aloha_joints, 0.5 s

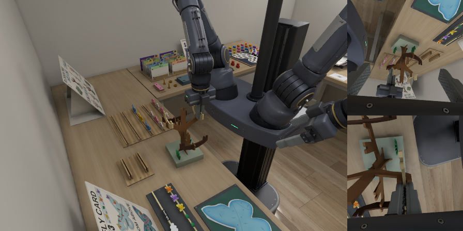R joints -26 32 17 117 -31 51 -13, 322 -10 200, 0 -1 -100, -98 21 0, 3. L joints -8 -6 -52 112 18 80 -125, 282 328 313, 18 -66 -73, 97 26 0, 110. Torso joints 579. Base. Camera 816 547 731, -45 -68 -58, -82 57 -4
[-0.135, -0.111, -0.906, 1.963, 0.318, 1.393, -2.181, 1.00, -0.448, 0.551, 0.295, 2.044, -0.547, 0.898, -0.224, 0.03, 0.579, 0.000, 0.000, 0.000]

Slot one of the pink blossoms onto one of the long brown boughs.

[-0.136, -0.112, -0.905, 1.963, 0.318, 1.393, -2.181, 1.00, -0.448, 0.554, 0.294, 2.043, -0.549, 0.896, -0.224, 0.16, 0.579, 0.000, 0.000, 0.000]
